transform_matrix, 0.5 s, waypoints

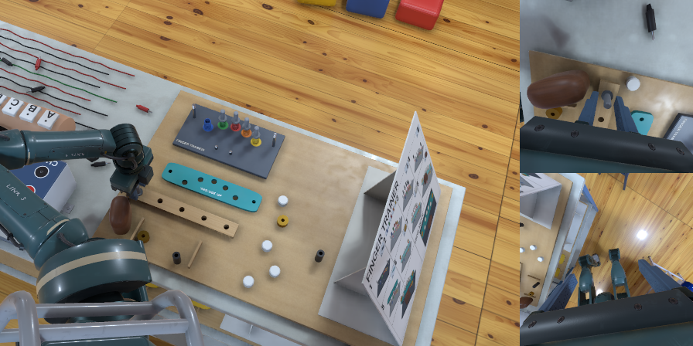R 335 -109 328, 0 0 -100, 0 -100 0, 110. L 140 541 47, 0 1 -100, 65 76 1, 29. Base. Camera 150 -115 1217, 21 45 -87, 95 -31 7
right matrix: 1.000 -0.002 0.000 0.335 -0.002 -1.000 0.001 -0.109 0.000 -0.001 -1.000 0.328; gripper: 0.110
left matrix: -0.762 0.648 0.000 0.140 0.648 0.762 0.012 0.541 0.008 0.009 -1.000 0.047; gripper: 0.029
base: 0.000 0.000 0.000

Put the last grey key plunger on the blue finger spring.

right matrix: 1.000 -0.002 -0.001 0.335 -0.002 -1.000 0.001 -0.109 -0.001 -0.001 -1.000 0.328
left matrix: -0.762 0.648 0.000 0.140 0.648 0.762 0.013 0.541 0.009 0.010 -1.000 0.047; gripper: 0.000
